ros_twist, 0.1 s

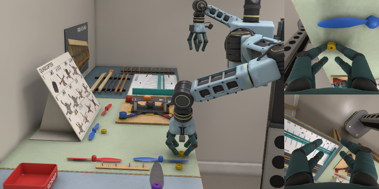R 325 -423 255, 0 0 -100, -70 71 0, 42, tips 19 -29 131, 19 29 131, -19 29 131, -19 -29 131. L 226 399 23, 7 -35 -93, 98 20 0, 19, tips 18 17 131, 19 -18 131, -19 -17 131, -19 16 131. Base. Camera 9 1534 509, 29 -92 -26, -95 -31 2

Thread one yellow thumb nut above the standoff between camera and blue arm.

right_twist: {linear: {x: 0.000, y: 0.000, z: 0.000}, angular: {x: 0.00, y: 0.00, z: 0.00}}
right_gripper: {position: 0.042}
right_thumb: {thumb_x: 0.000, thumb_y: 0.000, thumb_z: 0.000}
right_index: {index_x: 0.000, index_y: 0.000, index_z: 0.000}
right_middle: {middle_x: 0.000, middle_y: 0.000, middle_z: 0.000}
right_ring: {ring_x: 0.000, ring_y: 0.000, ring_z: 0.000}
left_twist: {linear: {x: 0.000, y: 0.000, z: 0.000}, angular: {x: 0.00, y: 0.00, z: 0.00}}
left_gripper: {position: 0.003}
left_thumb: {thumb_x: 0.000, thumb_y: -0.013, thumb_z: -0.018}
left_index: {index_x: 0.000, index_y: 0.043, index_z: -0.027}
left_middle: {middle_x: 0.000, middle_y: 0.044, middle_z: -0.025}
left_ring: {ring_x: 0.000, ring_y: -0.050, ring_z: -0.030}
cmd_vel: {linear: {x: 0.000, y: 0.000}, angular: {z: 0.00}}
